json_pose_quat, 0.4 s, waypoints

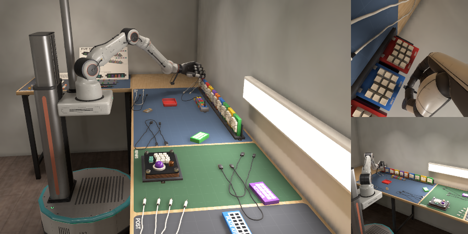R 857 394 128, 85 -48 -20, 49 87 -1, 0, tips 24 53 155, 26 78 156, 9 64 88, -15 61 79, -32 60 72. Base. Camera 351 -1863 659, 12 93 -35, 99 -12 1
{"arm": {"position": [0.857, 0.394, 0.128], "rotation": [0.610, 0.196, 0.750, -0.163], "gripper": 0.000, "thumb": [0.024, 0.053, 0.155], "index": [0.026, 0.078, 0.156], "middle": [0.009, 0.064, 0.088], "ring": [-0.015, 0.061, 0.079], "little": [-0.032, 0.060, 0.072]}, "base": [0.000, 0.000, 0.000]}

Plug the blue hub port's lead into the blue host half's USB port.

{"arm": {"position": [0.857, 0.394, 0.132], "rotation": [0.611, 0.197, 0.749, -0.163], "thumb": [0.027, 0.061, 0.150], "index": [0.027, 0.075, 0.155], "middle": [0.009, 0.064, 0.089], "ring": [-0.015, 0.062, 0.078], "little": [-0.031, 0.060, 0.072]}}
